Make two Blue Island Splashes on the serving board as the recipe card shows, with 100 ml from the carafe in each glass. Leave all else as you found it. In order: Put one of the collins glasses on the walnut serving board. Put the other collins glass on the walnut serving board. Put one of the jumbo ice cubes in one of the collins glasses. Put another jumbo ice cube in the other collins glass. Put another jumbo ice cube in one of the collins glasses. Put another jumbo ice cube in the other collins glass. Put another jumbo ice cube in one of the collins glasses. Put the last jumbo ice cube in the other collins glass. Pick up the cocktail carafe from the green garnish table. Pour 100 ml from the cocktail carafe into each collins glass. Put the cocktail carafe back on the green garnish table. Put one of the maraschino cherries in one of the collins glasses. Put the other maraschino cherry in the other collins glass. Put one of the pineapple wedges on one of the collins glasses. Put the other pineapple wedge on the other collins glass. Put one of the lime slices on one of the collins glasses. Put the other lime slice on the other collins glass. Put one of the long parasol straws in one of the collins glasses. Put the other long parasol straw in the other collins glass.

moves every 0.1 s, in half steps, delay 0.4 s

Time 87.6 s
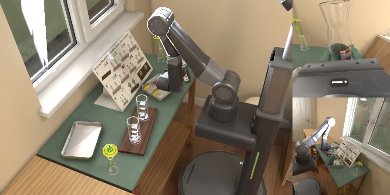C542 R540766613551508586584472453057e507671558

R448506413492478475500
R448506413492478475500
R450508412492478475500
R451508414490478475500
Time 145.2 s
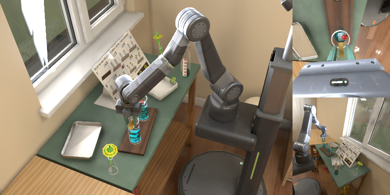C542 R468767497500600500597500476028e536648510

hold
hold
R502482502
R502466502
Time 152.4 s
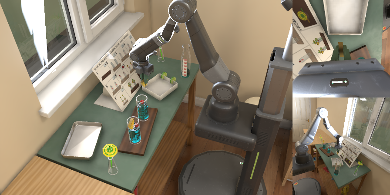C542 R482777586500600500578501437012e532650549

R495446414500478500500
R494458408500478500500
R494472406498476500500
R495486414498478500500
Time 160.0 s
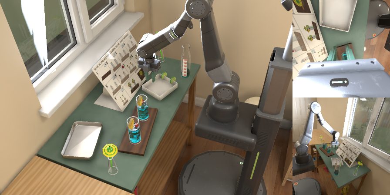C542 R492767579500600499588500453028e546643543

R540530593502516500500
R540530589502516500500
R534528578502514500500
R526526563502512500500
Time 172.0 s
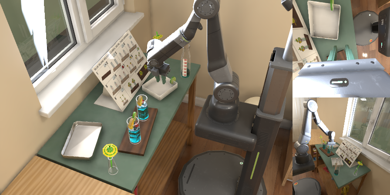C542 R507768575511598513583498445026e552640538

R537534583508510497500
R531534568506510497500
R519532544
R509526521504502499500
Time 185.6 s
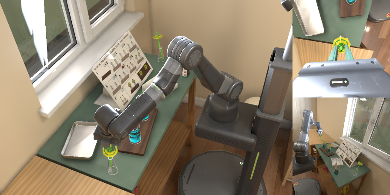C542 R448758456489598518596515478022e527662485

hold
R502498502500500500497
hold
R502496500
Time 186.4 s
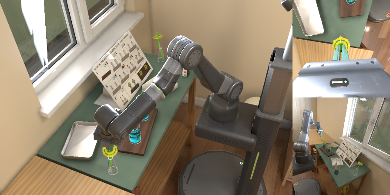C542 R447759456489598518596515478005e527662485

R500436502493500495500
R501430504491500495500
R501428506491500495500
R499434508493500495500
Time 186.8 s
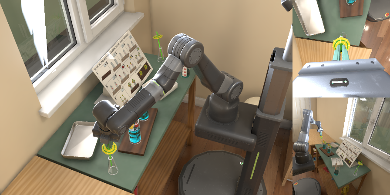C542 R447753456490598516596513477005e528660487

R502446512495500497500
R509458521498500498500
R519462544498500498500
R524464565498500498500
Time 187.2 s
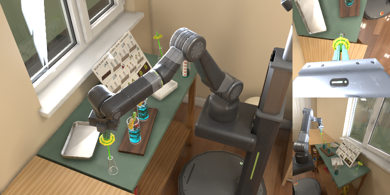C542 R447738457493599510597509477005e531657492

R526464581498500498500
R530464591498500498500
R532464592498500498500
R534466592495500497500
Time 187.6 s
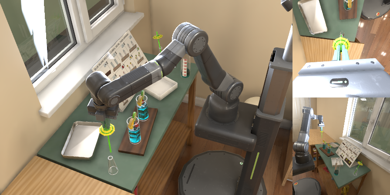C542 R448728462495600507597506477005e534653496

R536468592
R537472587497500496500
R535478574497500496500
R529486560497500496500
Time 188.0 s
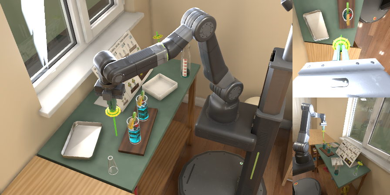C542 R455721481496600505597505476005e543646508

R520502541498500498500
R511516523
R505524509
R503526504
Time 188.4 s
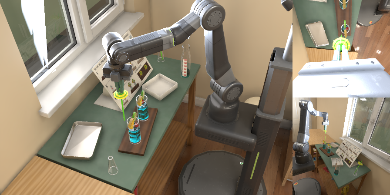C542 R462715499499600501597501476005e552641518

R502518502
hold
hold
hold
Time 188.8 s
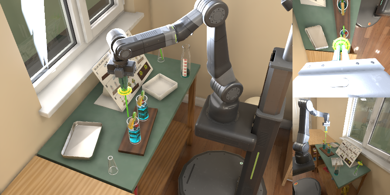C542 R465718505500600500597500476005e554640520

hold
R500510502
R500522502498500498500
R496528501
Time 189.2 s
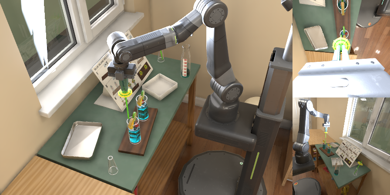C542 R465720505500600501597500476005e554640520

R494528501
R498532502
R500536502
R502534502
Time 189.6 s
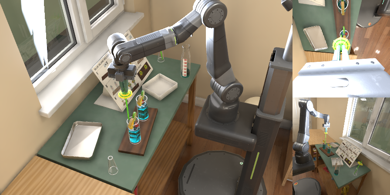C542 R465723505500600500597500476005e553640520

R502528502
R502514502
hold
hold
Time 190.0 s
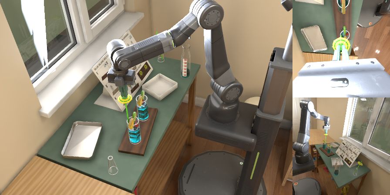C542 R464729505501600500597499476005e550641519

hold
hold
R502514502
R502528502
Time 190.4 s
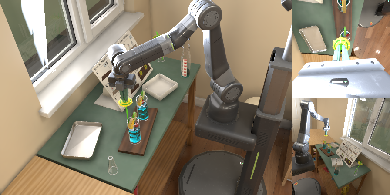C542 R464734505500600500597499476005e549642519

R500534502
R500530502
R502518502
hold
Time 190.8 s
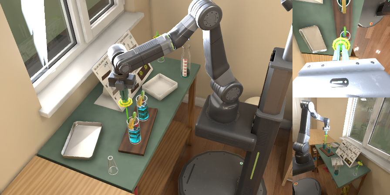C542 R464734505500600500597500476005e548642519

hold
R502514500
R502530500
R502534502
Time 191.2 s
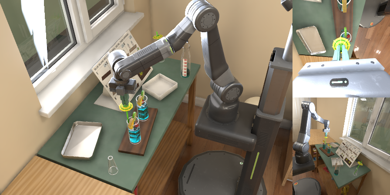C542 R464741505501600500597499476005e546643518

R502530502
R502518502
hold
hold
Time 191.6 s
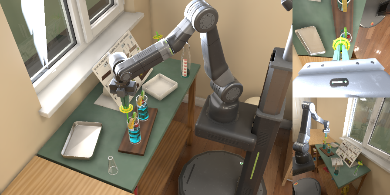C542 R464744505501600500597499476005e544643517

hold
R502510502
R504522501
R504524501
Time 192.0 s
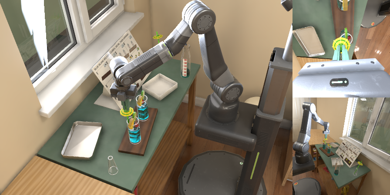C542 R464749505500600500597499476005e543644516

R504520501
R502512502
R502504502500500500519
hold
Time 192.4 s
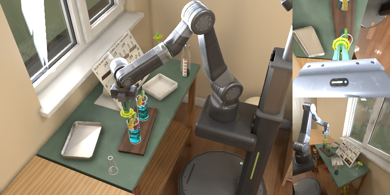C542 R464751505500600500597499476005e542645516

R502500502
hold
hold
hold
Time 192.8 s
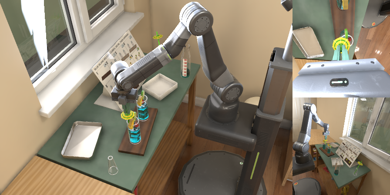C542 R464755505501600500597499476005e540645516

hold
hold
R502482502
R502466502
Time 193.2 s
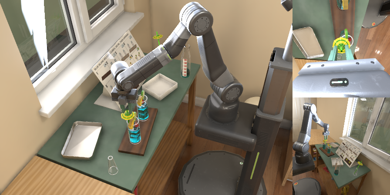C542 R464755505501600500597499476024e540645516

R505462507
R507468517
R508478537
R513488561502500498500
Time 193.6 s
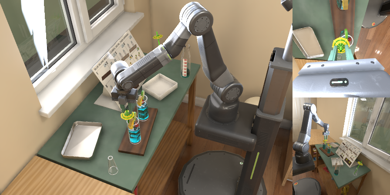C542 R464754505501600500597499476024e541645516

R519496584
R521500598501500496500
R524502606
R524502606502500498500
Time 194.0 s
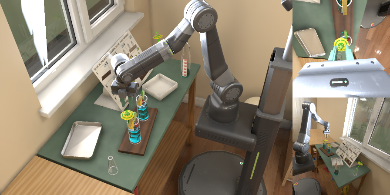C542 R465747509500600500597500476024e545643519

R524502606501500496500
R522502604
R522502604502500498500
R524498606503498495503
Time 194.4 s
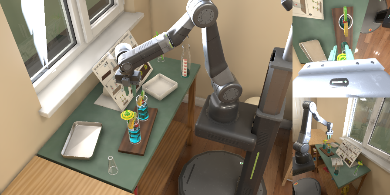C542 R469747529503600500597497476024e547642525

R524498606
R522498606501500496500
R522498604
R522498604504500497500
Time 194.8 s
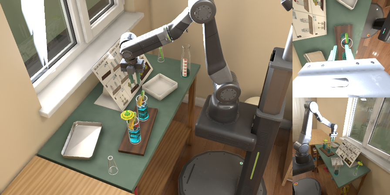C542 R474748552505600500597495476024e547641532

R524498604504500497500
R524498604503500495500
R524498604
R522498604502500498503
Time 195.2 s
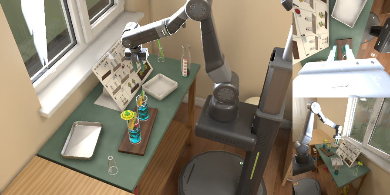C542 R478747573508600501597492477027e545642540

R524498604501500496500
R524498604503498495500
R523498602
R523496602502500498500
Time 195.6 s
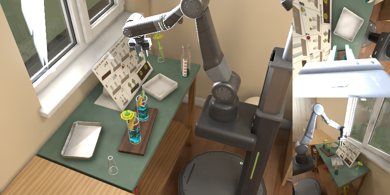C542 R483747599511599502597490477027e543645549

R524496604501500496500
R522496604
R521496602504500497500
R523496602504500497500
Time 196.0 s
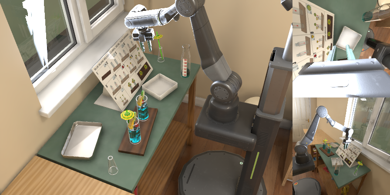C542 R488747622513599503597488477030e539649560

R523496600501500496500
R523494602501500496500
R521494600504500497500
R521496596504498497500
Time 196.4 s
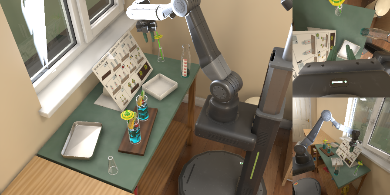C542 R493746645515599504596486477030e536656573

R518500582
R515502562502500498500
R511508535
R508512511
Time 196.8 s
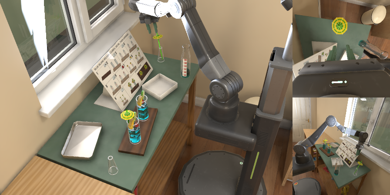C542 R498746668518598504596483477030e533666588

R504508501
hold
hold
hold
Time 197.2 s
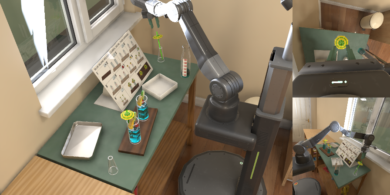C542 R501747682520598505596482478030e531676598

hold
hold
R499498494
R499496492
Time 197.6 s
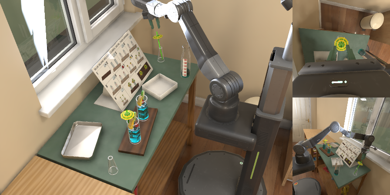C542 R502748683520598505596482478030e531676598

hold
hold
hold
R504510497502500500494
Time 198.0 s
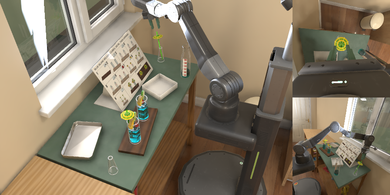C542 R502748683520598505596482478030e531676598

R505522495
R505530493
R507534491
R507532493
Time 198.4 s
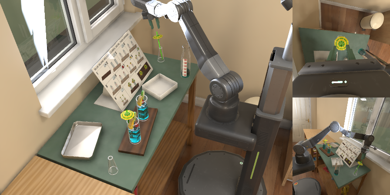C542 R501748682520598505596482478030e531676598

R505522495
R503510495
R501502496502500500494
hold
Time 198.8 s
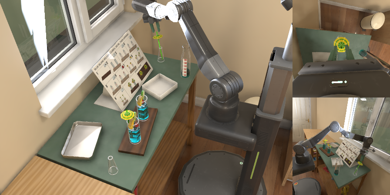C542 R502755682520598506596482478024e531676598

R502500498500500500494
hold
R502498498500500500496
hold
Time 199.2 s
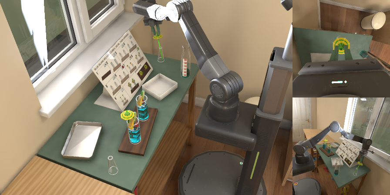C542 R503758681520598507596482477018e531676598

R499498496500500500497
hold
hold
R504482497502500502500
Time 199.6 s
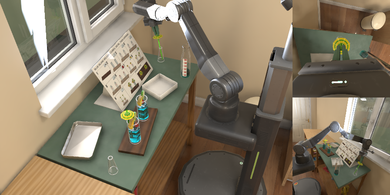C542 R503758681520598507596482478006e531676598

R503466495
R503452495505500503504
R501444496505500505500
R503432495505500507500
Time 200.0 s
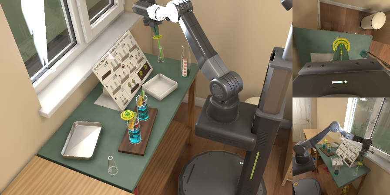C542 R503758681520598506596482478005e531676598

R505428495507500509500
R505430493507500507500
R505436491505500505500
R500452484503500504500
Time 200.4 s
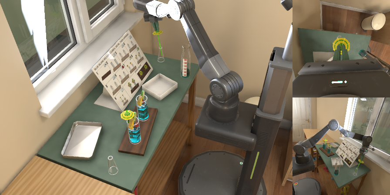C542 R503751681518598509596484477005e534671595

R494466473
R486476448
R480480424
R478480408502500502500
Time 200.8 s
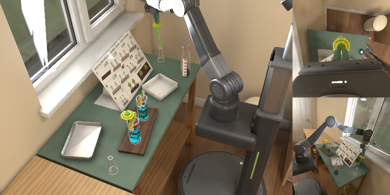C542 R504734680512598514597491477005e538665590

R477480400
R476480396
R474482395
R474482397500500502500
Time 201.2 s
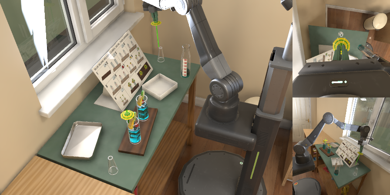C542 R502729672512598514597492476005e540658581

R474480397
R476480396
R476482396500502502500
R478484396
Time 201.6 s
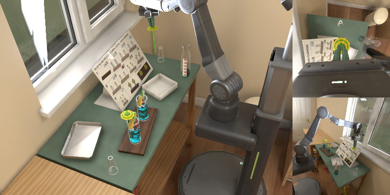C542 R495725648511598516597493476005e544649566

R478482396500500502500
R478482396500498502500
R478484396501500504500
R477484398501500504500
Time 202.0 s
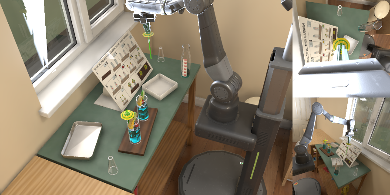C542 R489721625510598517597495476005e549643553

R477482398503500504500
R477482398503500504500
R477484398503500504500
R479486398501500504500
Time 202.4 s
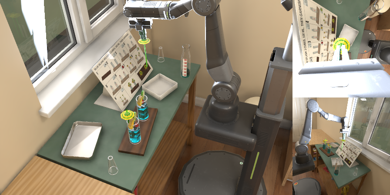C542 R484718602508598518597497476005e555640542

R482488397501500504500
R486492395
R490496396
R494502406498500498500
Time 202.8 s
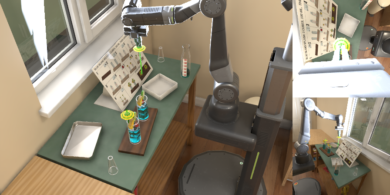C542 R479714583506598520597499476005e560638535

R496506420
R498516446498500498500
R499524470
R500530488
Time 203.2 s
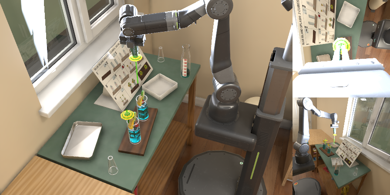C542 R475712557504598522597502476005e562637530

R502528498
R502518502
hold
hold
